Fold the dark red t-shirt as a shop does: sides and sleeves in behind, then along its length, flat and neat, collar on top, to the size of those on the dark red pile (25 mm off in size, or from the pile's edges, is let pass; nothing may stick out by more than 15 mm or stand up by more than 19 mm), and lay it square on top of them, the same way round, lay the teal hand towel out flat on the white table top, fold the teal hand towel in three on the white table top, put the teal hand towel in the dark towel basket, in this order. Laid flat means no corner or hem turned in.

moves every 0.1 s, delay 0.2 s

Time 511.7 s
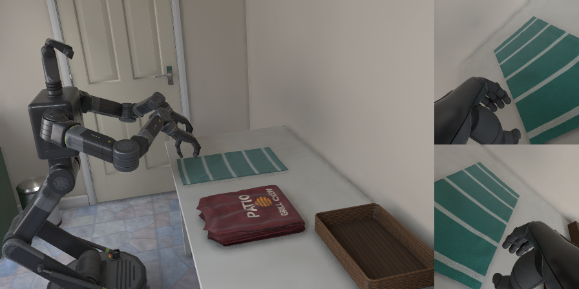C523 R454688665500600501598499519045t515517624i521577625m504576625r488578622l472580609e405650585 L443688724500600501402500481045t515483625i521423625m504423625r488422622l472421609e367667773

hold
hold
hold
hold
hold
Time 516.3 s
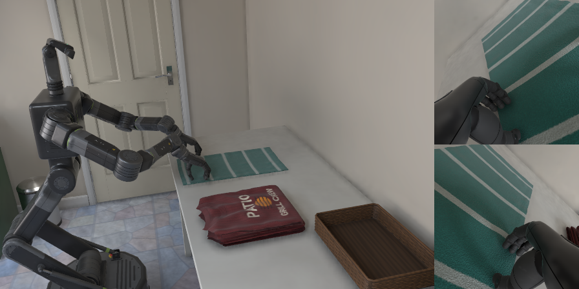C523 R463718668503600500598497519045t515517624i521577625m504576625r488578622l472580609e403663591 L452718726503600501402503481045t515483625i521423625m504423625r488422622l472421609e362678768

L499502500
hold
L499501500
R499500500
Rt500499501 Lt501500500
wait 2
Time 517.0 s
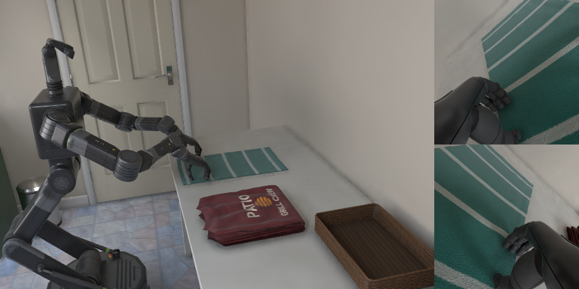C523 R463719668503600500598497519044t515517625i521577625m504576625r488578622l472580609e403664592 L452719726503600501402503481045t515483624i521423625m504423625r488422622l472421609e362678768

R498501500 L498501500
R497500499 L497501499m500500501
R494500499 L494501499
R492500498t500498500 L491501499
R490500498 L489501499
R489500498t500497500 L488501498
R488500498 L487501497t500502500
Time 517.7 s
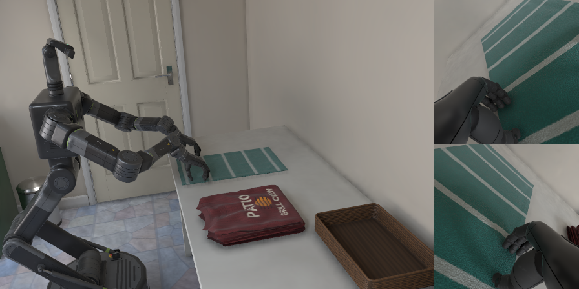C523 R462718668503600500598497519044t515518625i521577625m504577625r488578622l472580609e402664591 L450719726503600501402503481044t515482624i521423625m504422626r488422622l472421609e361678769

R488500498 L487501497t500503500m500501499
R488500497500499500500 L487501498m500502499
R487500497t500497499 L487501498
R487500497 L486501498
R487500498 L486502498t500503501
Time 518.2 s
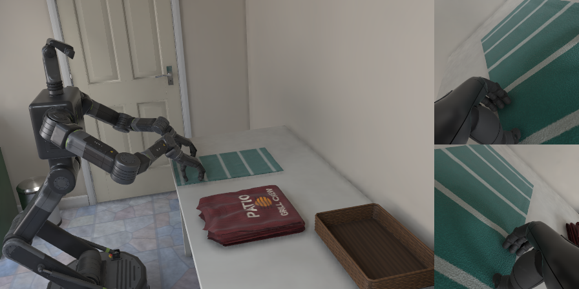C523 R456718667503600501598497520045t515517625i521577625m504577625r488578622l472580609e401665588 L445719725503600501402503481045t515482624i521423625m504423625r488422622l472421609e358680771

R488500498 L487501498500499500500
R489500498 L487501498
R489500498t500499501 L487502498
R489500499 L488502498m500499500
R491500499m501501500 L490502499t500504500
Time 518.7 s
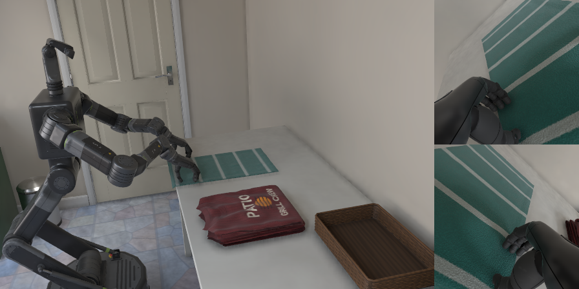C523 R450719665503600500598497520046t515516624i521577625m504577625r488578622l472580609e399666584 L438718723503600501402503480044t515482625i521423625m504424625r488422622l472421609e354681772

R494501499 L492501499
R496501499 L494501499
hold
hold
Rm499500500
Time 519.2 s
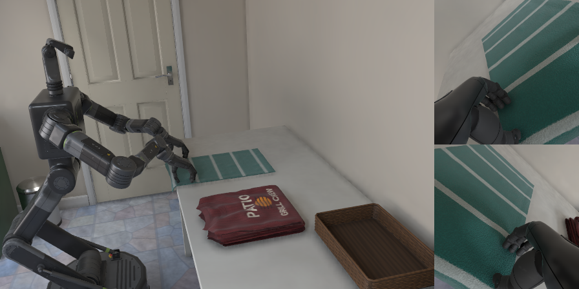C523 R447719665503600501598497520045t515517624i521577625m505577625r488578622l472580609e398666583 L435718723503600501402503480046t515483624i521423625m504423625r488422622l472421609e353682773

Rm499499500
Rt499497501
hold
R499499499t499493500i500504500m500504500r500504500l500504500 L498500500t500508500i500496500m500496500r500496500l500495500
R498495498500500499500t500488500i500507500m500509500r500507500l500506500 L497496501t500512500i500493500m500493500r500493500l500492500
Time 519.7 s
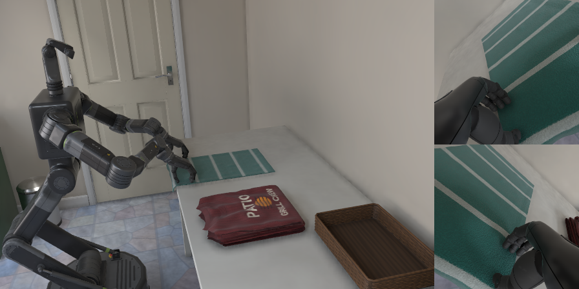C523 R446719665502600501598498520045t515517625i521577625m504577625r488578622l472580609e398666583 L435719723503600501402503480046t515483624i521423625m504423625r488422622l472421609e353682773

R498489496500500498500t500487499m500508500l500506500 L496490502500501499500t500513499i500493500m500493500
R497482495501500497500t500490499m500504500 L495483503500501498500
R494480494501500495500t500500499 L493480504501501496500t500499500
R489483495502501491500t500504500 L489483502502500492500t500496500
R483488496502501488500 L483488499502500488500t500495500
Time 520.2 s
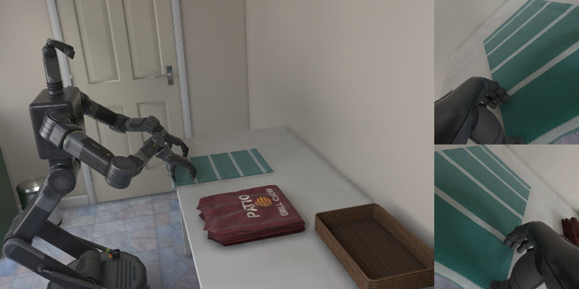C523 R446715663504600501598496520064t515505624i521584625m504585625r488584622l472586609e398665581 L434715724504600501402504481065t515496624i521416625m504416625r488416622l472413609e352681775

R478491496502500486500 L478492496502500485500t500497500
R474493496502500484500 L474493495502500484500
R472495496503500484500e485509488 L472494495503500484500
R471496495503500484500e485510489 L471496496503500484500
R474497495503500484500 L473498495503500484500e474507506
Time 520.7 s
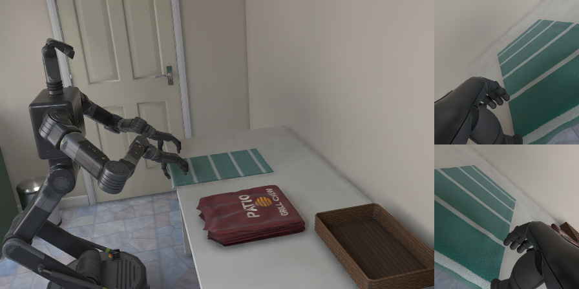C523 R436708661529596505594470518060t515509624i521584625m504585625r488585622l472586609e391668574 L424709723528596505406529482061t515491624i521416625m504416625r488415622l472413609e340684780

R476500496502500484500 L476500496503500484500
R478502497502500484500 L479501496502500484500
R480504497503500484500 L480504497502500484500
R482506497503500484500 L481506497503500484500
R482509497503500484500 L482509497503500484500
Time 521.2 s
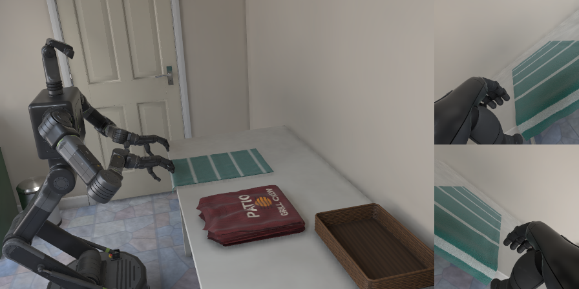C523 R424708658555583511581444516060t515509624i521584625m504585625r488585622l472586609e382676570 L412708720555583510418555484060t515491624i521416625m504416625r488415622l472413609e326688781

R483511497503500484500 L484510498503500484500
R486511498502500484500e489513503 L486511498503500484500e485505497
R490511499502500484500e492512506 L489511498503500484500e490506495
R493512499503500484500e493512508 L493512499503500484500e493507493
R496513499503500484500e494512509 L496512499503500484500e496507491
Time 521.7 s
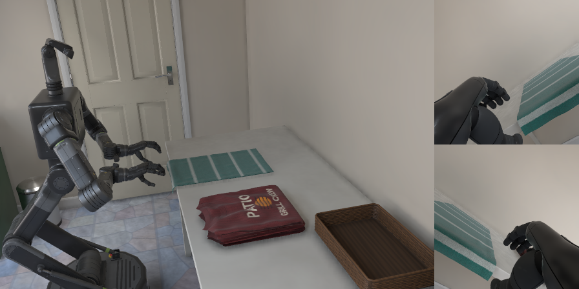C523 R416712657576563515562422512060t515509624i521584625m504585625r488585622l472586609e375683571 L404712719576563515438577488060t515491624i521416625m504416625r488415622l472413609e316692779

R499512500503500484500 L499511499502500484500
R500512500502500484500 L500512500502500484500
R500512500502500484500 L500513500503500485500
R499512500502500486500 L500512500503500486500
R500510500502500489500 L500510500502500488500
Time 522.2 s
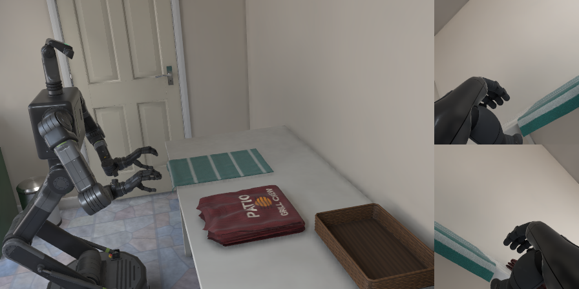C523 R415717657590540518539408507060t515509624i521584625m504585625r488585622l472586609e372688575 L403717719590541517460591492060t515491624i521416625m504416625r488415622l472413609e315695775

R501507500502500492500 L500507500501500491500
R500505501501500494500 L500505500501500494500
R500503500
hold
hold
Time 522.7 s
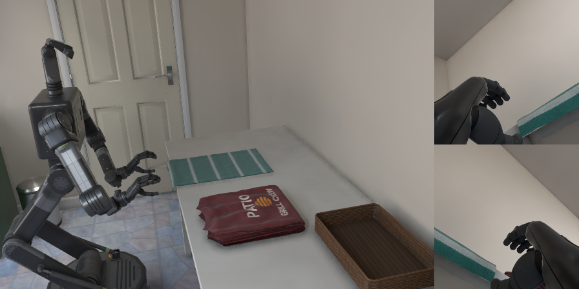C523 R415721657596520519520402504060t515509624i521584625m504585625r488585622l472586609e370693581 L403721719596521518480598496060t515491624i521416625m504416625r488415622l472413609e317699769

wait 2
R502500500 L502500501
R503500499 L502501501
hold
R501500500 L501500500
hold
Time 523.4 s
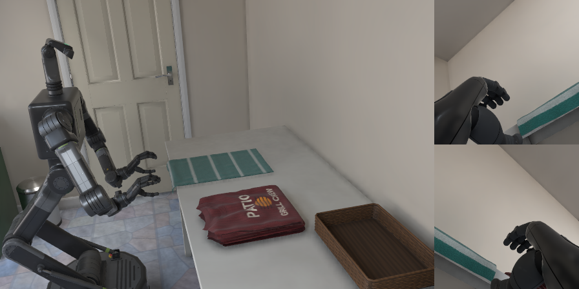C523 R415721657596521519520402504060t515509624i521584625m504585625r488585622l472586609e370693581 L403721719596521518479598496060t515491624i521416625m504416625r488415622l472413609e318699769

hold
R502501500500500499500 L501501500500500499500
R503503501501500497500 L503502500500500497500
R505505501501500496500e495506506 L505504501501500496500
R507506502501500495500e493508508 L507506502501499495500
R510506502501500493500e495508511 L508507502501499493500
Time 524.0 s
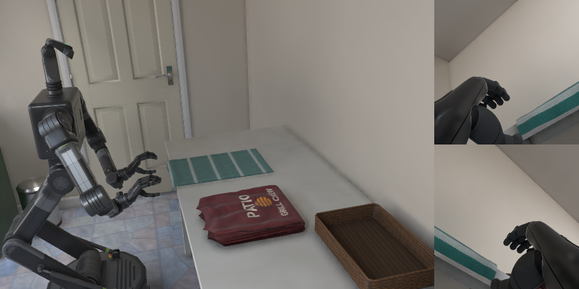C523 R417723657597517519517401503060t515509624i521584625m504585625r488585622l472586609e370694583 L404722719597518518483598497060t515491624i521416625m504416625r488415622l472413609e319699768

R511507503502500492500e497509514 L510507501501500492500
R512507502501500492500 L512506502501500492500
R513505502501500493500 L512505502502500492500
R514502503501500493500 L513503502502500493500
R515501503501500494500e500505515 L514502502501500494500
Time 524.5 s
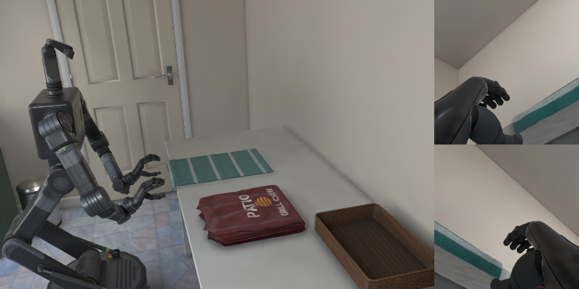C523 R422725658598503519503400501060t515509624i521584625m504585625r488585622l472586609e369698590 L409725720598503519497600499060t515491624i521416625m504416625r488415622l472413609e325702762

R515500503501500494500e497506514 L515500503501500494500
R515501502501500495500 L515499503501500495500
R515501502501500496500 L515500503500500496500
R514500502501500497500 L514500503500500496500
R511499502500500497500 L511500502501500497500
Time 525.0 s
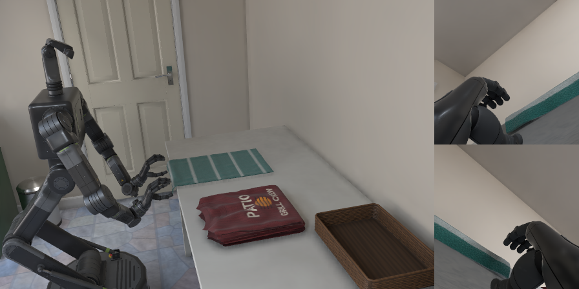C523 R429726659598493519493400499060t515509624i521584625m504585625r488585622l472586609e368700596 L416725721598494519506600501060t515491624i521416625m504416625r488415622l472413609e330703757

R507499501500501498500 L508500501
R504500501 L504500500500499499500
R501500501500500500500 L501500500
L500499500500500500500
hold
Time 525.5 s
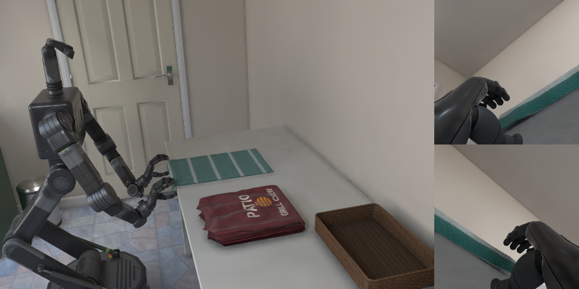C523 R434726660598490519490401498060t515509624i521584625m504585625r488585622l472586609e370701601 L421726722598489519510599502060t515491624i521416625m504416625r488415622l472413609e335703753

hold
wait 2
L499500500
R499499500
hold
hold
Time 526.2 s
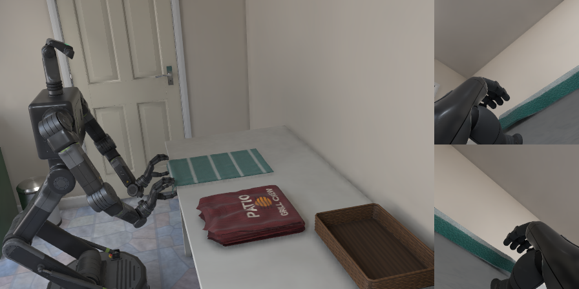C523 R433726660598490519490401498060t515509624i521584625m504585625r488585622l472586609e370701601 L420726722598490519510599502060t515491624i521416625m504416625r488415622l472413609e335703753

R500500500 L500499500
hold
R499499499t500505500i500495500m500495500r500495500l501496500 L499498500t500494500i500505500m500505500r500505500l500505500
R497497499 L497497499
R496496498t500505500i500495500m500495500r500495500l500496500 L495496499i500505500m500505500r500505500l500504500
R496495499t500504500i500495500m500495500r500495500l500497500 L496495499500500501500t500496500i500505500m500505500r500505500l500504500
R497495499500500501500t500504500i500495500m500495500r500495500l500497500 L497495500t500496500i500505500m500505500r500505500l500504500
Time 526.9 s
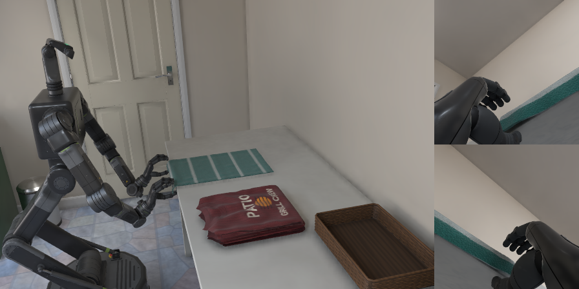C523 R432725660598490519490401498051t515513624i521579625m504580625r488580622l473582610e370700599 L419725722598490519510599502051t515486624i521420625m504420625r488420622l472418609e334703754

R498495500500500502500t500504500i500495500m500495500r500495500l500497500 L498494500499500502500i500505500m500505500r500505500l500504500
R498494500500500502500t500504500i500495500m500495500r500495500l500497500 L498494500t500496500i500505500m500505500r500505500l500504500
R498494499500500502500t500504500i500495500m500495500r500495500l500497500 L498495499500500502500i500505500m500505500r500506500l500504500
R498495499499500502500t500504500i500495500m500495500r500495500l500497500 L498496499500500502500t500496500i500504500m500505500r500506500l500504500
R499496500499500502500t500504500i500495500m500495500r500495500l500497500 L499496500499501502500t500497500i500505500m500505500r500506500l500505500
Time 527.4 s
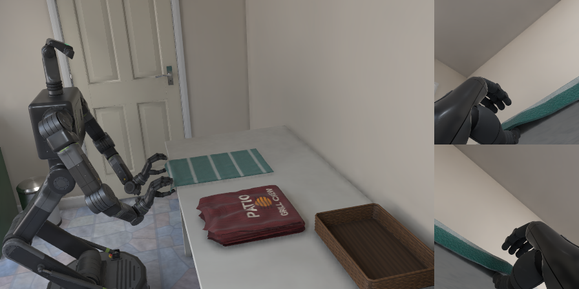C523 R431723660598492519492400498039t515518624i521572626m504573625r488573622l473578610e370700596 L418722722598492519508600501039t515481624i521427625m504427625r488427622l472423609e332703757

R499496500500500502500t500504500i500494500m500495500r500495500l500496500 L499496500499500502500t500496500i500504500m500505500r500506500l500505500
R499496500500500502500t500504500i500494500m500495500r500495500 L499496500500500502500i500504500m500505500r500506500l500505500
R499497500500500502500t500504500i500494500m500495500r500495500l500496500 L499497500500500502500t500496500i500505500m500505500r500506500l500505500
R499497500500500502500t500504500i500494500m500495500r500495500l500496500 L499497500500500502500t500496500m500505500r500506500l500505500
R500497499500500502500t500504500i500494500m500495500r500495500l500496500 L499497500500500502500t500496500i500505500m500505500r500506500l500506500
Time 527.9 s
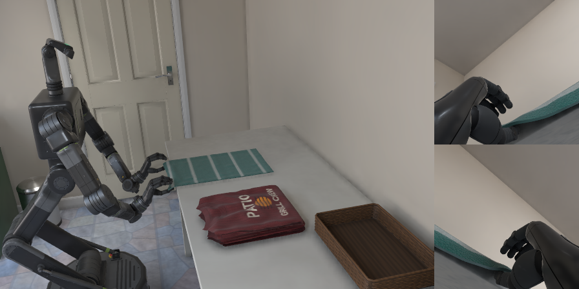C523 R430721660598496519496400499025t515524624i521564626m504565625r488565622l472573610e370698592 L417721722598496519504600501027t515476624i521434625m504435625r488437622l472431609e330702760

R500497499499500502500t500504500i500494500m500495500r500495500l500495500 L500497500500500502500t500496500i500505500m500505500r500506500l501506500
R500498500499500502500t500504500i500494500m500495500r500495500l500495500 L500498500499500502500t499496500i500505500m500505500r500506500l501506500
Rt500505500i500494500m500495500r500495500l500494500 Lt499496500i500505500m500505500r500506500l500506500
Rt500505500i500493499m500495500r500495500l500494500 Lt500495500i500505500m500505500r500506499l500506500
Rt500505500i500493499m500495500r500495500l500494500 Lt500495500i500505500m500505500r500506499l500506500
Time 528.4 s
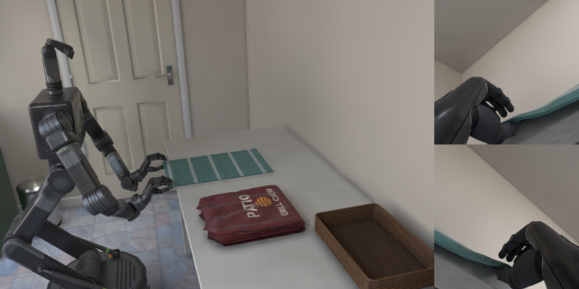C523 R430720660598500519500400500012t515530624i521555626m504557625r488558622l472566610e370697590 L417720722598500519500600500014t515471624i521441625m504443625r488446622l473440609e329701762

Rt500505500i500495499m500495500r500495500l500494500 Lt500495500i500505500m500505500l500506500
Rt500505500i500496499m500495500r500495500l500494500 Lt500495500i500506500m500505500l500506500
Rt499507500m500494500r500495500l500494500 Lt500495500i500506499m500505500l500505500
Rl501494500 Lt500494500i500506499m500505500
Rt501515495i499491496m501496497l501494499 Lm500504499
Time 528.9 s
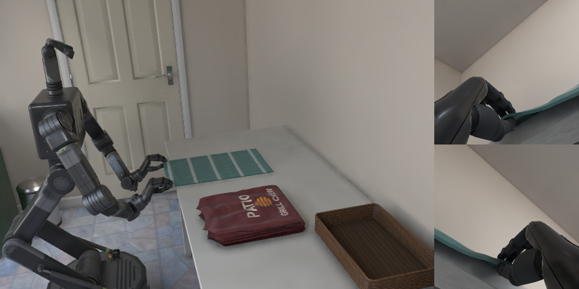C523 R430720659598500519500400500002t516534625i521550626m504551626r488550622l472556610e370697590 L417720722598500519500600500002t515465625i521448626m504449626r488453621l472449610e329701762

Rt502528489i498485493m501492495 Lt501485495i499509497m501505497
Rt504536483i497480491m501489494 Lt502472489i498515494m501509495
Rl500499500 Lt504464483i497519491m501511494
Rt504534484
hold
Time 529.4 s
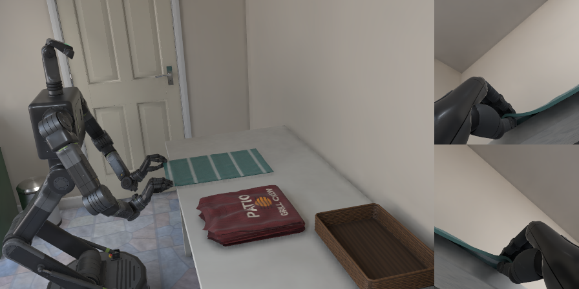C523 R430720660598500519500400500000t515537625i520550625m502547625r488547622l473550609e370697590 L417720722598500519500600500000t515464625i520450625m504451626r488453621l472451610e329701762

hold
hold
R501497500500500502500 L501497500500500502500
R501494500500500505500 L501494500500500505500
R503490500499500508500 L502490501499500508500
R504487500498500510500 L504488501498500510500
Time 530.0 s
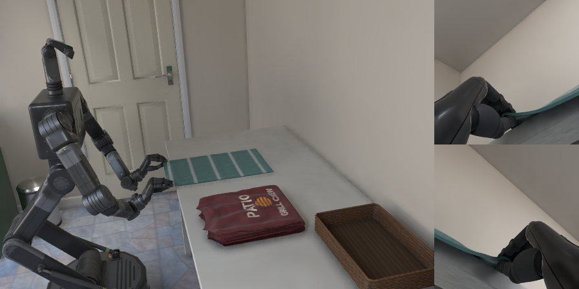C523 R431719660598503519503400500000t516536625i521549625m503546625r488547622l473549609e370697588 L417719722598503519497600499000t516462625i521450626m502453625r488453621l472451610e328700764

R505485501498500512500 L506485501498500512500
R506484501497500514500 L507484501498500514500
R509483501497500515500 L508484501498500515500
R510483501498500515500 L510484502497500515500e501490515
R512484502498500515500 L512484502497500515500
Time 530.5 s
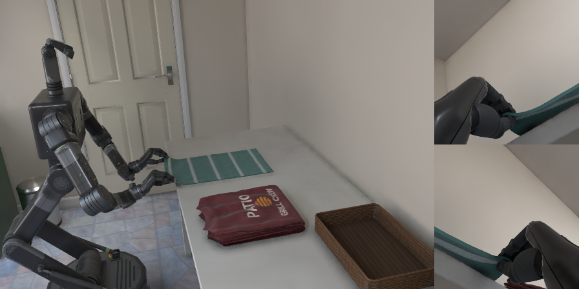C523 R433714660595524518523403504000t516536625i521549625m503546625r488547622l473549609e371693581 L420713722595523519477597496000t516462625i522450626m502453625r488453621l472451610e325697770

R513485502497500515500e510486490 L514484502498500515500
R514485502497500515500 L514485502498500515500
R514485502498500515500 L514485503497500515500
R514486502498500515500m502493496 L514487502497500515500
R514486502498500515500 L515486502497500515500
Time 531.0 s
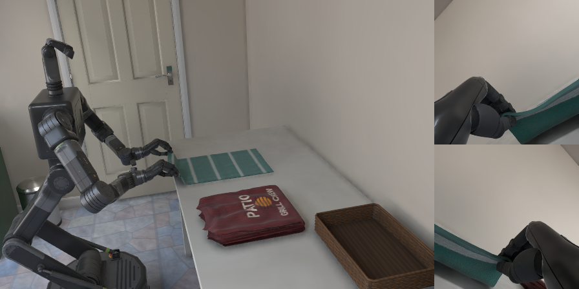C523 R439707661585550516549413509000t516537625i521550625m503546625r488547622l473549609e375686575 L426707723585549517451587491000t516461625i522450626m502454625r488453621l472451610e327692776

R514487502498500514500 L514487502497500515500
R514487502497500514500 L514488502497500515500
R513488502497499515500e518484501 L513489502498500515500e522488504
R513489502498500516500e519483502 L513488502498500515500
R513489501498500515500 L513489502497500515500
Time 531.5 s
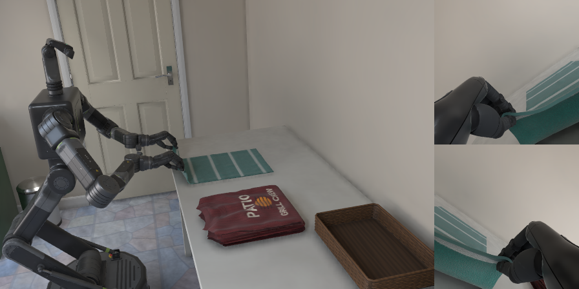C523 R446701662569571513570429513000t516537625i521550625m503546625r488547622l473549609e381680574 L433701724569571514430570486000t516461625i522449626m502454625r488453621l472451610e334688778

R513489502497500515500 L513489502497500515500
R513489502497500515500 L513489502497500515500
R512490502498500516500 L513490502497500515500
R512490502498500516500 L513491502498500515500
R512491502497500515500 L512491501498500515500
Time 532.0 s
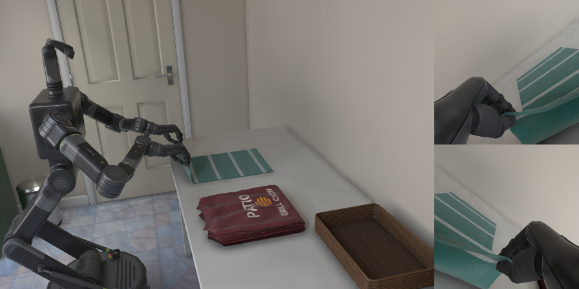C523 R452696663547588509586452517000t516537625i521550626m503546625r488547622l473549609e390672576 L439696725547588509414548483000t516460624i522449626m502454625r488453621l472451610e346682779

R511492502497500513500 L511491501498500514500
R509493502498500512500 L509492501498500512500
R507494501499500509500 L507494501498500509500
R504495501499500506500e507491504 L504496501498500506500
hold
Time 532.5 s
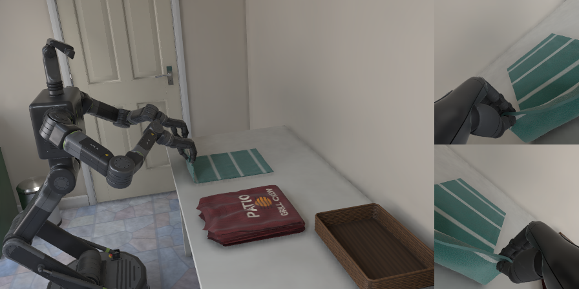C523 R457693664524597505595475518000t516537625i521550626m503546625r488547622l473549609e398665582 L445693726524597505405525482000t516460624i522449626m502454625r488453621l472451610e357675776

R500498499500500501500 L500498500500500501500
hold
hold
hold
hold
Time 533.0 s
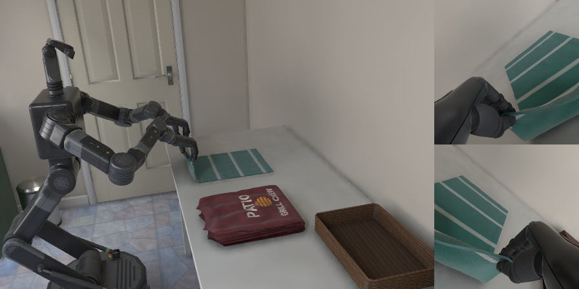C523 R458692664520598504596479519000t516537625i521550626m503546625r488547622l473549609e400662583 L446692726520598504404521482000t516460624i522448626m502454625r488453621l472451610e360674775

hold
R498499500
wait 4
B504500500
B515500500
B529499500
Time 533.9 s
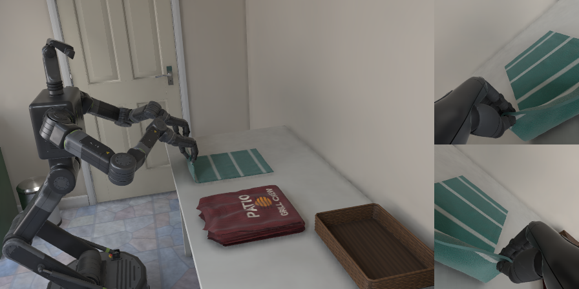C523 R458692664521598504596479519000t516537625i521550626m503546625r488547622l473549609e400663583 L446692726520598504404521482000t516460624i522448626m502454625r488453621l472451610e360674775

B541499500
B546499500
B542500500
B532500500
L493496500 B517500500
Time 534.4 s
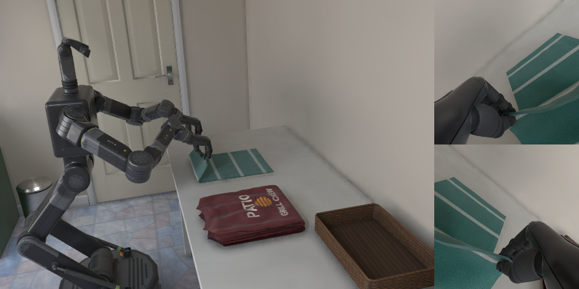C523 R477693667520598504596479519000t516537625i521550626m503546625r488547622l473549609e415663586 L464693729520598504404520482000t516460624i522448626m502454625r488453621l472451610e376674778

hold
hold
hold
hold
hold
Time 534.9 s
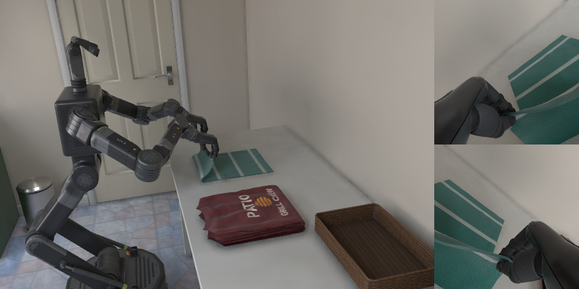C523 R481692668521598504596478519000t516537625i521550626m503546625r488547622l473549609e424662586 L468692730521598504404521482000t516460624i522448626m502454625r488453621l472451610e384674780

hold
hold
hold
hold
hold
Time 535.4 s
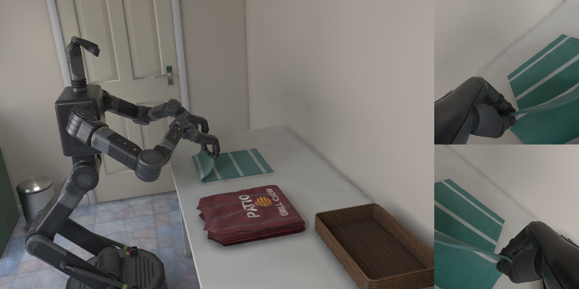C523 R482692669520598504596479519000t516537625i521550626m503546625r488547622l473549609e424663587 L470693731520598504404521482000t516460624i522448626m502454625r488453621l472451610e384674780

hold
hold
hold
R500499500500500502500 L500499500500500502500
R502501501499500504500 L502501500499500504500
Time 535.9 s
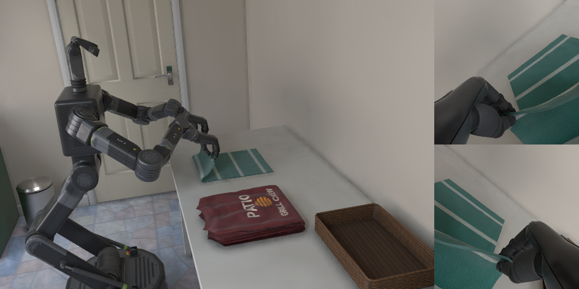C523 R482692669520598504596479519000t516537625i521550626m503546625r488547622l473549609e424663587 L470693731520598504404521482000t516460624i522448626m502454625r488453621l472451610e384674780

R506502501499500506500 L506502501499500506500
R508504502498500508500 L508504502499500508500
R509505502498500510500 L509505502498500510500
R509506502498500512500 L509506502498500512500
R510507502498500512500 L510507502498500512500i497521490
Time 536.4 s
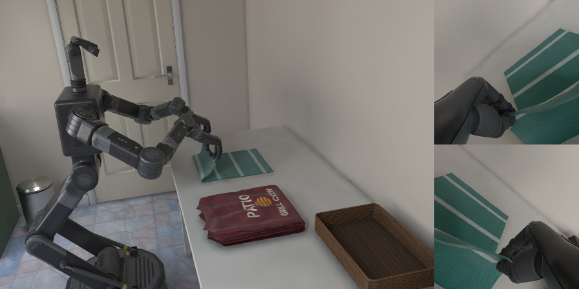C523 R485695669508600501598492519000t516537625i521550626m503546625r488547622l473549609e426661591 L473695731508600502402508481000t516459624i522448626m502454625r488453621l472451610e388672777

R511507502498500512500 L511507502498499512500
R510507502498500512500 L510508502498499512500
R510507502498500512500 L510507502498500512500
R510508502498500511500 L510508502498500511500
R510508502498500509500 L510508502498500509500
